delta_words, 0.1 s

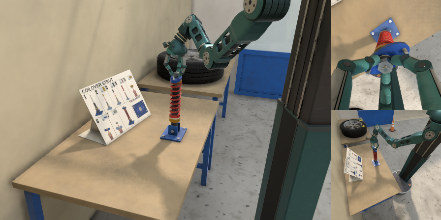R 63 406 1353, 1 100 1, 99 -1 16, 27, tips 0 -22 153, 17 10 152, -20 11 153. Base. Camera 1450, 1 41 91, 100 -2 0

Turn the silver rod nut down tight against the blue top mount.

R right 0 ccw 11 close 1t500498500i496498500m499500500 B500500500
